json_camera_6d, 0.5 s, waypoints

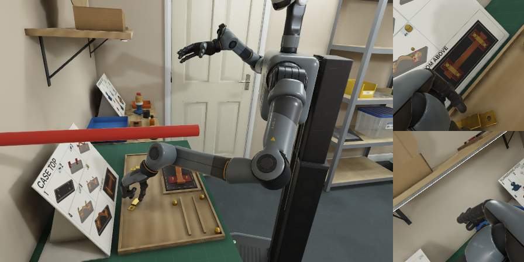R -29 -351 1131, -52 64 -56, -82 -21 53, 96, tips 17 -13 122, 29 106 123, 6 107 125, -18 107 121. L -227 242 897, -4 92 38, 100 6 -3, 10, tips 16 -27 124, 25 -64 125, 6 -44 75, -13 -41 66. Base. Camera 1440, 5 -92 -38
{"right": {"position": [-0.029, -0.351, 1.131], "rotation": [-0.223, -0.740, -0.634, -0.824, -0.205, 0.528], "gripper": 0.096, "thumb": [0.017, -0.013, 0.122], "index": [0.029, 0.106, 0.123], "middle": [0.006, 0.107, 0.125], "ring": [-0.018, 0.107, 0.121]}, "left": {"position": [-0.227, 0.242, 0.897], "rotation": [0.045, -0.379, 0.924, 0.998, 0.055, -0.026], "gripper": 0.010, "thumb": [0.016, -0.027, 0.124], "index": [0.025, -0.064, 0.125], "middle": [0.006, -0.044, 0.075], "ring": [-0.013, -0.041, 0.066]}, "base": [0.000, 0.000, 0.000]}

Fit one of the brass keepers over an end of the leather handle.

{"right": {"position": [-0.029, -0.351, 1.131], "rotation": [-0.222, -0.740, -0.634, -0.824, -0.205, 0.528], "gripper": 0.096, "thumb": [0.017, -0.013, 0.122], "index": [0.029, 0.106, 0.124], "middle": [0.006, 0.107, 0.125], "ring": [-0.018, 0.107, 0.121]}, "left": {"position": [-0.227, 0.249, 0.900], "rotation": [0.045, -0.379, 0.924, 0.998, 0.055, -0.025], "gripper": 0.003, "thumb": [0.017, -0.031, 0.124], "index": [0.025, -0.060, 0.125], "middle": [0.006, -0.044, 0.074], "ring": [-0.013, -0.041, 0.067]}, "base": [0.000, 0.000, 0.000]}
